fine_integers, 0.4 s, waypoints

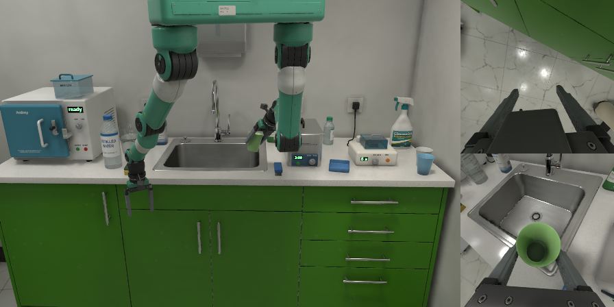R 382 -281 1039, 64 15 -75, -3 -97 -23, 62. L 376 264 826, 0 0 -100, 0 -100 0, 80. Base. Camera -1056 568 1566, 84 -43 -33, -46 -89 -2
38222,-28062,103873,-27604,1583,-9905,6223,37622,26435,82639,-31411,1,-9,8000,0,0,0

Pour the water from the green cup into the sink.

50229,-23749,100966,-25618,5516,-8532,6007,37605,26448,82659,-31417,0,13,8000,-1,-1,0
